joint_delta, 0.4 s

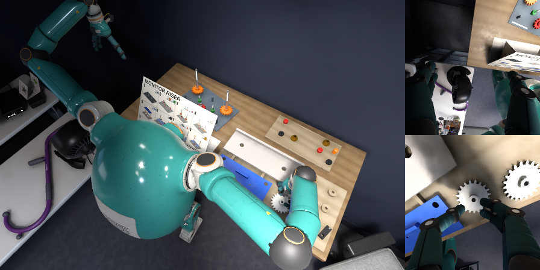R joints 85 139 -103 130 -82 60 -52, 187 -518 919, 1 0 -100, -55 -84 -1, 27, tips 0 -22 145, 12 21 146, -12 21 147. L joints 149 104 -102 104 -61 115 -58, 332 410 1216, -1 -1 -100, 0 -100 1, 126, tips 0 75 145, 12 -74 147, -12 -74 147. Torso joints 465. Base. Camera -222 -386 1876, 46 28 -84, 48 -88 -3

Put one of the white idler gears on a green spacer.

R492489482497487478504499t500501500i500500500m500499500 L500499500500500500500500 B500500500
